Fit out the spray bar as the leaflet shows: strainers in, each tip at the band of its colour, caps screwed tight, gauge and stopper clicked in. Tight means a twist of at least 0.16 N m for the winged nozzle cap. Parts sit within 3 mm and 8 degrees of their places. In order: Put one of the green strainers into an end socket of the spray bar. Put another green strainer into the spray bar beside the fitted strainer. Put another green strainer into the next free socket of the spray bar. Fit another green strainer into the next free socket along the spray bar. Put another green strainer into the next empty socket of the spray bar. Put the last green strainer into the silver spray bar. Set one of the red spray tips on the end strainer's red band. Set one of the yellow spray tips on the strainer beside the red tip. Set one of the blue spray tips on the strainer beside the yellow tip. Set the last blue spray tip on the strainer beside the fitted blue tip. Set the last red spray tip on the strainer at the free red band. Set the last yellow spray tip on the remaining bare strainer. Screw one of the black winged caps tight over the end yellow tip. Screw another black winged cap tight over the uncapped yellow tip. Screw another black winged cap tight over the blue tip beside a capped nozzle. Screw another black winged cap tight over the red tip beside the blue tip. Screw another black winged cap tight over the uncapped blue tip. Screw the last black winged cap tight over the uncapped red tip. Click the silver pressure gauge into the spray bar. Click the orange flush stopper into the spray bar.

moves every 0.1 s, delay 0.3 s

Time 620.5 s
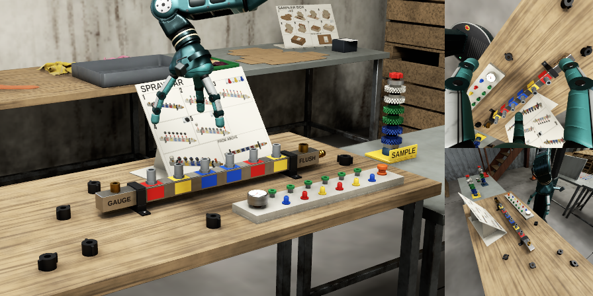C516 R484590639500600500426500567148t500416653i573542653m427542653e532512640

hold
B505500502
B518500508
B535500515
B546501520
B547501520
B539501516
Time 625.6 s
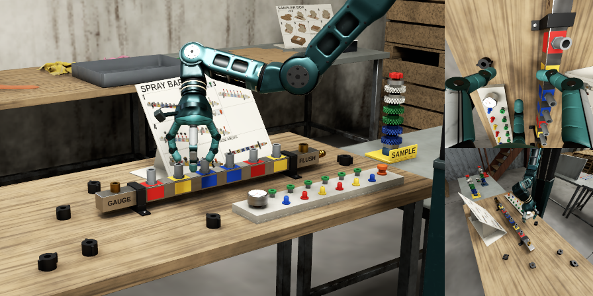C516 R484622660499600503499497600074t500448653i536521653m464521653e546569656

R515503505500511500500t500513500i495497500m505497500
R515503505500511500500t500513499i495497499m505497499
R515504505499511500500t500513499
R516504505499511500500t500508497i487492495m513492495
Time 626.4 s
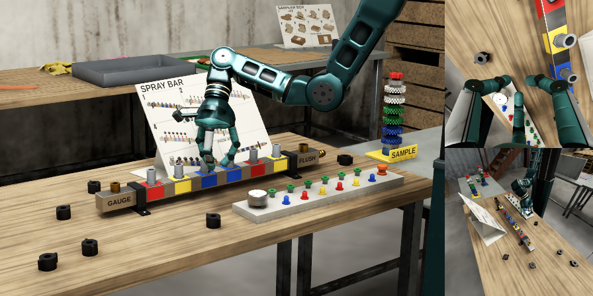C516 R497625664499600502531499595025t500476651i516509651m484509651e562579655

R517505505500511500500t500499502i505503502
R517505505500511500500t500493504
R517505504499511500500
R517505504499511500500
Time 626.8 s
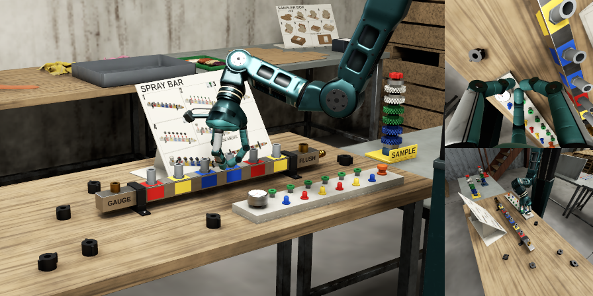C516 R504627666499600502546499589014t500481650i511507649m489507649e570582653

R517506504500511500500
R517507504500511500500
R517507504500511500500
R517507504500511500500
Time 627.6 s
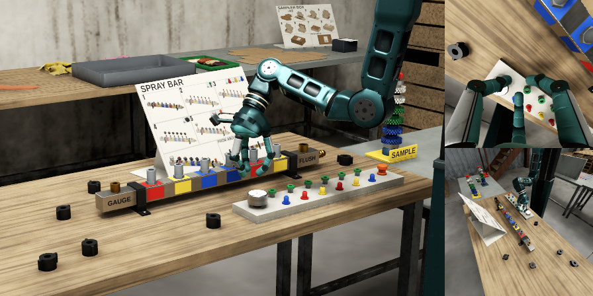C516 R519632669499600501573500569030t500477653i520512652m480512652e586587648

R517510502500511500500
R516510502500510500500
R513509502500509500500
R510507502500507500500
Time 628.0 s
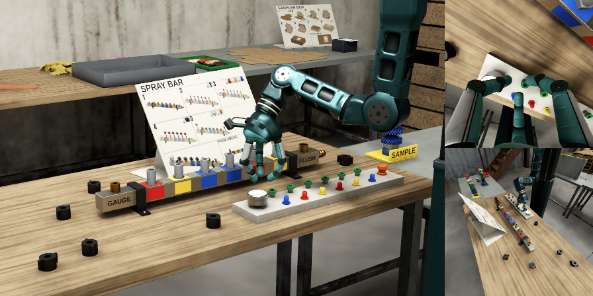C516 R526636670500600500583500556030t500477653i520512652m480512652e594588643

R506505501500504500500
R504503501500502500500
hold
R500500500
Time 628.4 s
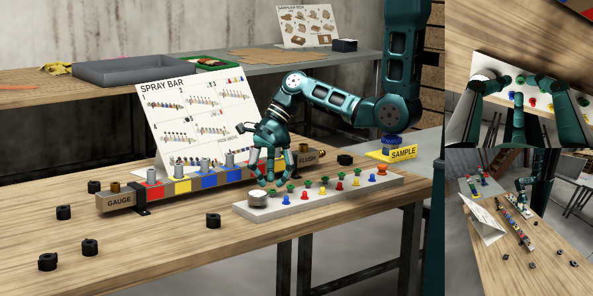C516 R532640671500600500589500545030t500477653i520512652m480512652e599588639

hold
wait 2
R500506500
R500511500t500503500i498499500m502499500
R500513500t500505500i496498500m504498500
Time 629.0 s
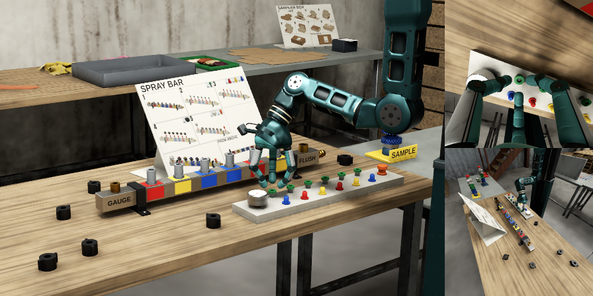C516 R532640671500600500590500544030t500477653i520512652m480512652e600588639

R500511500t500505500
R500507500t500505500i496498500m504498500
R500503500t500505500i496498500m504498500
Rt500501500i498499500m502499500
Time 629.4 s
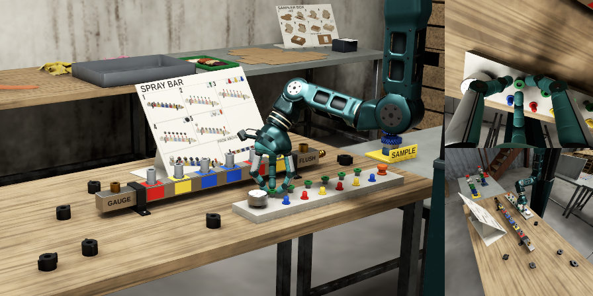C516 R532645671500600500590500544024t500480653i518510652m482510652e600588639

Rt500503498i496498498m504498498
Rt500506496i492495495m508495495
Rt500509496i489494494m510494494
hold
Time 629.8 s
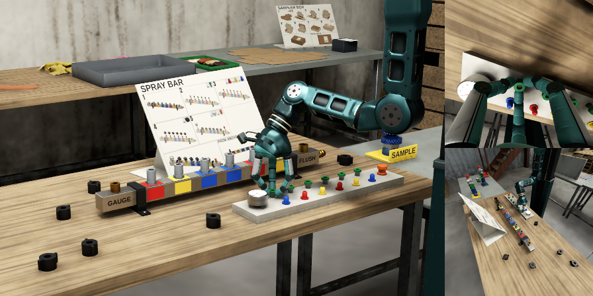C516 R532646671500600500590500544018t500483653i515509653m485509653e600588639

R500495500t500507497i491495496
R500489500500501500500
R498480500m510494495
R494474500500502500500
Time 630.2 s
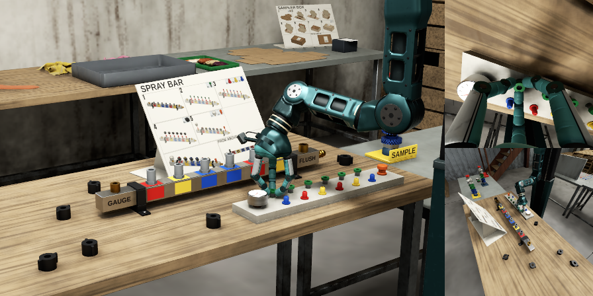C516 R532646671500600500590500544015t500485652i514508651m485508652e600588639

R483470500500504500500
R470470499500506499500
R459474498500507499500
R452478498499507500500
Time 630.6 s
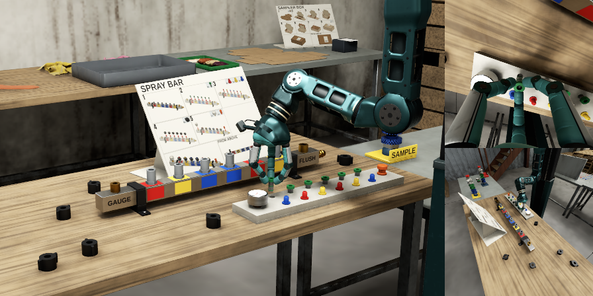C516 R530637671500600500591500542015t500485652i514508652m485508652e600588639

R448483498499507501500
R447486498500507501500
R447489498500507500500
R447491498500507500500
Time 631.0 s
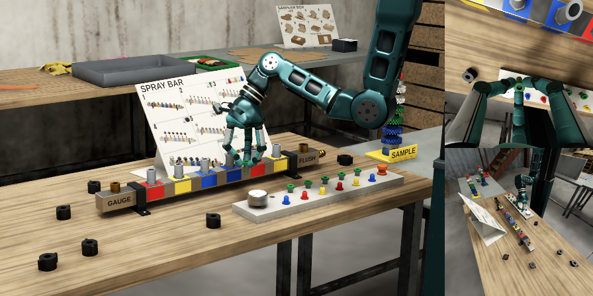C516 R512626671501600500595500533015t500485652i514508652m485508652e587587646

R447493498500507501500
R447495499500507501500
R447497499500508501500
R448499498501507501500
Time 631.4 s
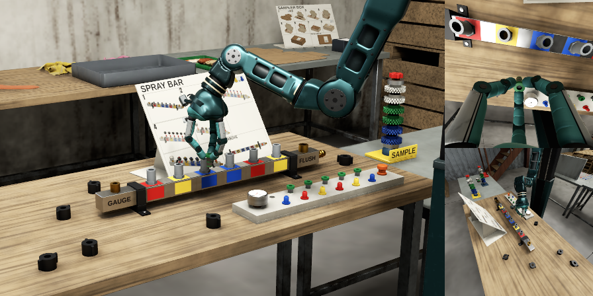C516 R489622670501600500597499522015t500485652i514508652m485508652e568582652

R453501498501506501500
R461501499500505501500
R474501500500504501500
R486501500
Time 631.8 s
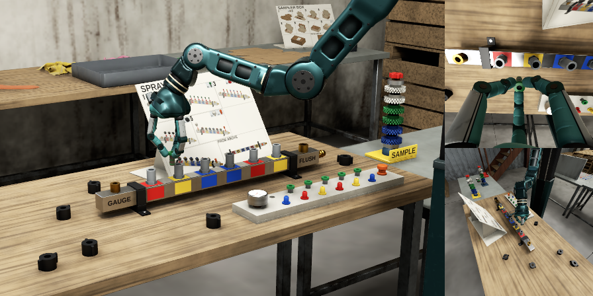C516 R467621670501600500599499512015t500485652i514508652m486508652e549572655

R494501500
R497500501
hold
hold
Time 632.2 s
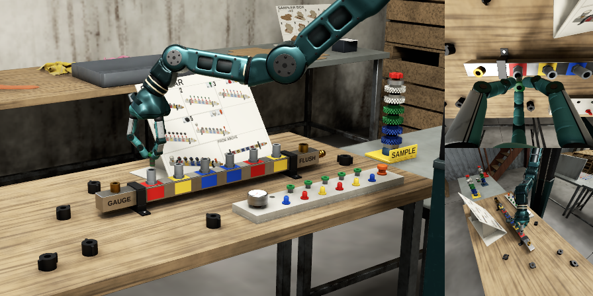C516 R457621670501600500600499507015t500485652i514508652m485508652e538563655

hold
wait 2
R500503499
R500505499
R500507499
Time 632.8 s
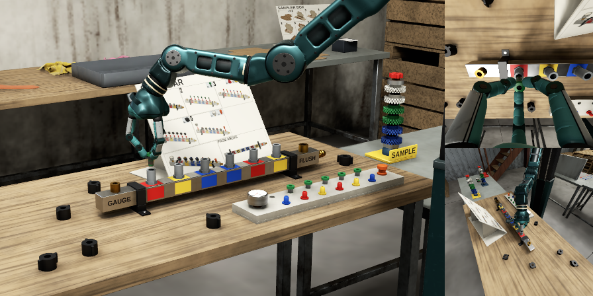C516 R456621670500600500600500507015t500485652i514508652m485508652e538562656

R500509500
R500513500
R499515500500501500500t500505498i493497497m507495497
R500514500t500502499i498499499m503498499
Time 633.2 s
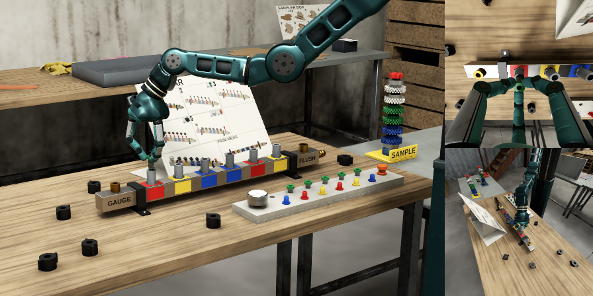C516 R456624670500600500600500507015t500485652i514508652m486508652e538562655

R500510500t500499500i501500500m499500500
R500506500t500499500i501501500
R500503500t500498500i502501500m498501500
Rt500497500i502501500m498501500
